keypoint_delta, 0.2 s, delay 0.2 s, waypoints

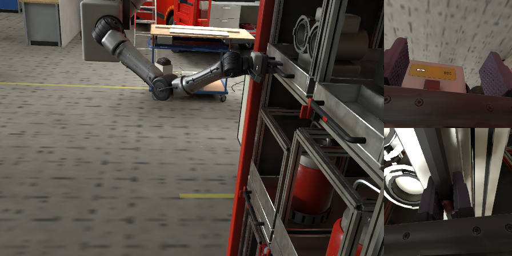R 345 362 1408, 100 0 9, 0 100 0, 16. L -31 205 1972, 0 100 0, 7 0 -100, 94. Camera 1932, 3 41 91, 100 -7 0

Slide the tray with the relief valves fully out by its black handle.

R454500498500516499500484499 L500500500
